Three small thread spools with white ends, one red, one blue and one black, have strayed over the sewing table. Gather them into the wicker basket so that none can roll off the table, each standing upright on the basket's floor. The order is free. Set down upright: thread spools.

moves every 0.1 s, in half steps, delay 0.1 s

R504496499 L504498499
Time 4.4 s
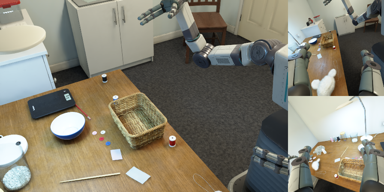C538 R511593488441519422429533562126t500425646i512574647m488574647e577669548 L585636360455526585588529538126t500575645i512426647m488426647e667695319

R497506507t500506500i500494500m500494500
R487522517502502500500t500512500i500489500m500489500
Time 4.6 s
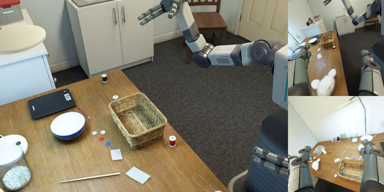C538 R511594488441519422429533562126t500426646i512572647m488572647e577670548 L585636360455526585588529538126t500575645i512426647m488426647e667695319

R473540531504506499500t500511500i500489500m500489500
R463554541508514499500t500510499i500490499m500490499
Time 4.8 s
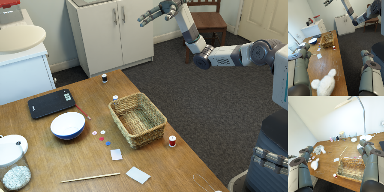C538 R507599493439520424431532564109t500436646i512562647m488562647e578672547 L585636360455526585588529538126t500575645i512426647m488426647e667695319

R456564547511520496500t500507500i500489500m500489500
R452570551515526493500t500506500i500489500m500489500
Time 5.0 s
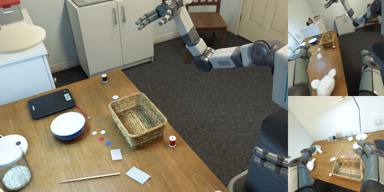C538 R503605496435523428435531569100t500440646i512558647m488558647e580676547 L585636360455526585588529538126t500575645i512426647m488426647e667695319

R451572554517530491500t500505500i500488500m500488500
R451570554519530491500t500506500i500489500m500489500
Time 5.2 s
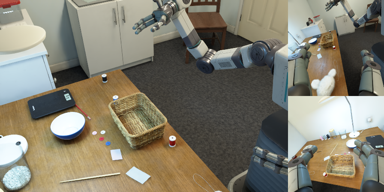C538 R497613502428529437443529577090t500443646i512551647m488551647e583678547 L585636360455526585588529538126t500575645i512426647m488426647e667695319

R450570552519530491500t500507500i500489500m500489500
R450572552516532489500t500508500i500488500m500488500
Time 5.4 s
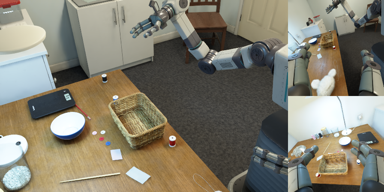C538 R490623509422537449455524586078t500448646i512543647m488543647e586679548 L585636360455526585588529538126t500575645i512426647m488426647e667695319

R450572552516532489500t500509500i500488500m500488500
R448572552516532487500t500509500i500490500m500490500
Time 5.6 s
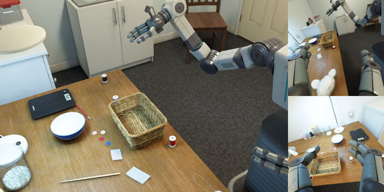C538 R484631515419543460466521592065t500453646i512536647m488536647e588680549 L585636360455526585588529538126t500575645i512426647m488426647e667695319

R448574552514532485500t500509500i500495500m500495500e509498506
R450572552514530485500t500509500i500496500m500496500e503496506
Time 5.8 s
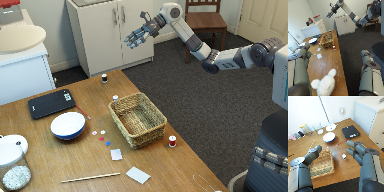C538 R479639521418549471478519596057t500459646i512533647m488533647e589679550 L585636360455526585588529538126t500575645i512426647m488426647e667695319

R450572552514530485500t500511500i500498500m500498500
R448572552512532486500t500503499i500495499m500495499
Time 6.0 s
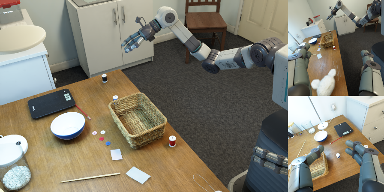C538 R473647527418554482489515598049t500465646i512531647m488531647e590679550 L585636360455526585588529538126t500575645i512426647m488426647e667695319

R448572552511532484500t500511498i500490498m500490498
R448574552511532484500t500501500i500499500m500499500
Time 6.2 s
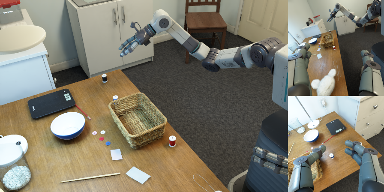C538 R468655532420560494501512599041t500468645i512526646m488526646e589677552 L585636360455526585588529538126t500575645i512426647m488426647e667695318

R448572552509530484500t500502500i500503500m500503500
R448572550507530484500e470468501
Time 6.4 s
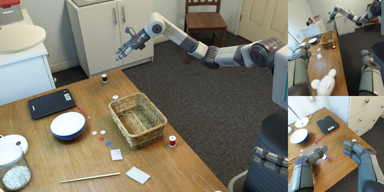C538 R464661537422563501509509599042t500468645i512528646m488528646e588674553 L585636360455526585588529538126t500575645i512426647m488426647e667695319

R446574550507530482500e461462499
R446574550507532482500e454456494
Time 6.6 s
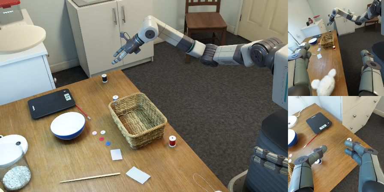C538 R458669542427568511520506598045t500468645i512530646m488530646e584670553 L585636360455526585588529538126t500575645i512426647m488426647e667695318

R450572552505528485500e453460488
R454568549504522487500e453474478
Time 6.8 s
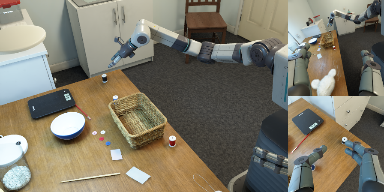C538 R452678548433572520531502595045t500468645i512531646m488531646e580666552 L585636359455526585588529538126t500575645i512426647m488426647e667695319

R459562542503514491500
R465554533
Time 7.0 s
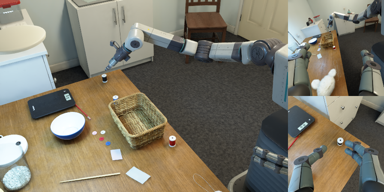C538 R447686554438574525537500593045t500468645i512531646m488531646e576664550 L585636360455526585588529538126t500575645i512426647m488426647e667695319

R474544525500502500500
R483532517
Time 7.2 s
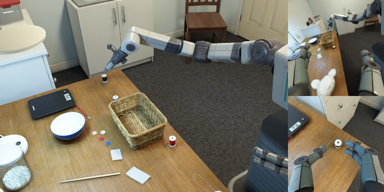C538 R445690556438574525537500593045t500468645i512531646m488531646e574665548 L585636360455526585588529538126t500575645i512426647m488426647e667695319

R492518510
hold
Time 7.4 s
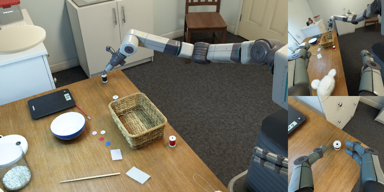C538 R443693557438574525537500593045t500468645i512531646m488531646e573665547 L585636360455526585588529538126t500575645i512426647m488426647e667695319

R502498500
hold
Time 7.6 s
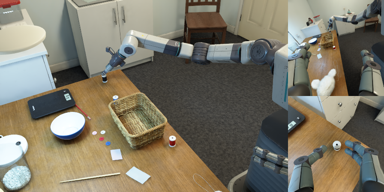C538 R443693557438574525537500593045t500468645i512531646m488531646e573665547 L585636360455526585588529538126t500575645i512426647m488426647e667695319

hold
R500506500
R494524503
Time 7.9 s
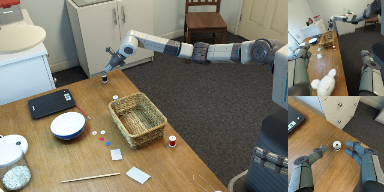C538 R443693557438574525537500593045t500468645i512531646m488531646e573666546 L585636360455526585588529538126t500575645i512426647m488426647e667695319

R489540506
R485546509
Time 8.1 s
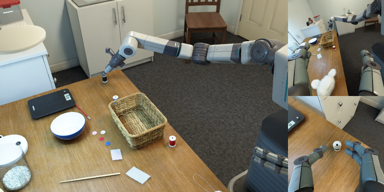C538 R442697558438574525537500593045t500468645i512531646m488531646e572667545 L585636360455526585588529538126t500575645i512426647m488426647e667695319

R487540506t500501500i500499500m500499500
R492530503t500503500i500498500m500498500
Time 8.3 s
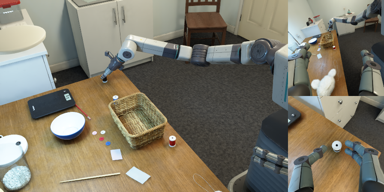C538 R439703559438574525537500593045t500468645i512531646m488531646e570667543 L585636360455526585588529538126t500575645i512426647m488426647e667695319

R498516500t500502500
R500504502i500499500m500499500
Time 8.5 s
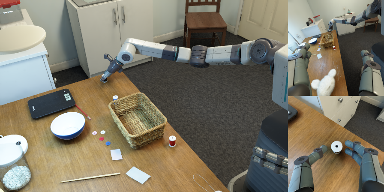C538 R439705559438574524537500593043t500470645i512530646m488530646e570668542 L585636360455526585588529538126t500575645i512426647m488426647e667695319

Rt500505499i500496500m500496500
Rt500501500i500500501m500500501
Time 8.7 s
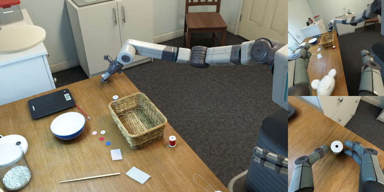C538 R438706559438574525537500593042t500470645i512529646m488529646e570668542 L585636360455526585588529538126t500575645i512426647m488426647e667695319

Rt500503500i500498500m500498500
Ri500498500m500498500
Rt500504501i500495500m500495500
R504494499t500504500i500495500m500495500
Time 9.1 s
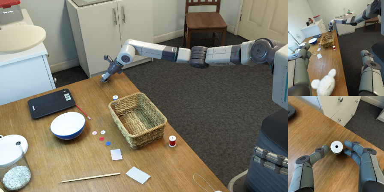C538 R438706559438574525537500593036t500473645i512527646m488527646e570668542 L585636360455526585588529538126t500575645i512426647m488426647e667695319

Rt500504500i500495500m500495500
Rt500505500i500495500m500495500
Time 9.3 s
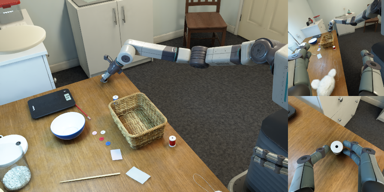C538 R438706559438574525537500593029t500476645i512523646m488523646e570668542 L585636360455526585588529538126t500575645i512426647m488426647e667695319

Rt500505500i500495500m500495500
Rt500505500i500495500m500495500
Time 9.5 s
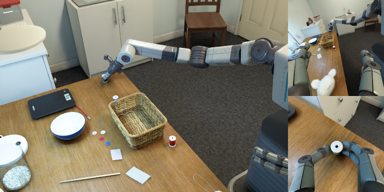C538 R438706559438574525537500593025t500479645i512521647m488521647e570668542 L585636360455526585588529538126t500575645i512426647m488426647e667695319

Rt500505500i500495500m500495500
Rt500505500i500495500m500495500
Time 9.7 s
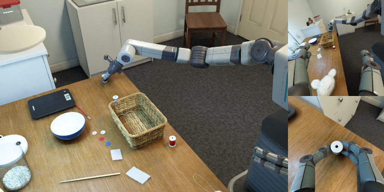C538 R438706559438574525537500593019t500482645i512518647m488518646e570668542 L585636360455526585588529538126t500575645i512426647m488426647e667695319

Rt500505500i500495500m500495500
Rt500505500i500495500m500495500
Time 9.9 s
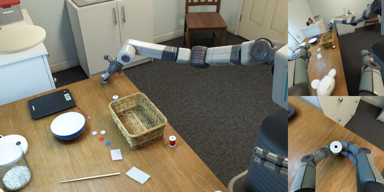C538 R438706559438574525537500593013t500485646i512515647m488515647e570668542 L585636360455526585588529538126t500575645i512426647m488426647e667695319

Rt500501500i500499500m500499500
Rt500504498i500497499m500497499
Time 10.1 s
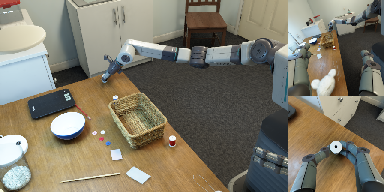C538 R438705559438574525537500593012t500485646i512514647m488515647e570668542 L585636360455526585588529538126t500575645i512426647m488426647e667695319

Rt500508496i500495497m500494497
Rt500510496i500493497m500492497
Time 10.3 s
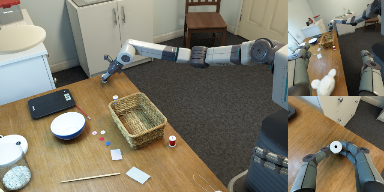C538 R438706559438574525537500593011t500486645i512514646m488514647e570668542 L585636360455526585588529538126t500575645i512426647m488426647e667695319

R507484495
R510464486m500492497
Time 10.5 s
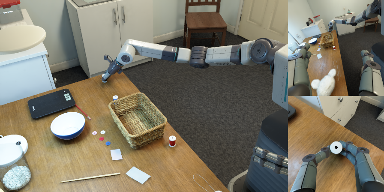C538 R439705559438574525537500593009t500487645i512513646m488514647e570668542 L585636360455526585588529538126t500575645i512426647m488426647e667695319

R517444471500502500500
R526434455500504498500
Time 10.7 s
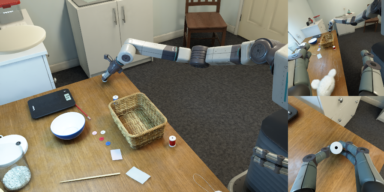C538 R440700556438574525537500593009t500487645i512512646m488514646e571667544 L585636360455526585588529538126t500575645i512426647m488426647e667695319

R531440448500506498500
R528448452500508498500
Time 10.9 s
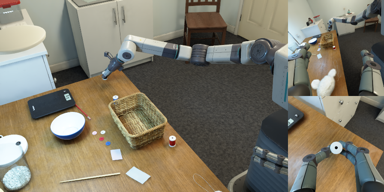C538 R443694551439575526539500592009t500487645i512512646m488514646e572665546 L585636360455526585588529538126t500575645i512426647m488426647e667695319

R518468466
R510484486500504500500
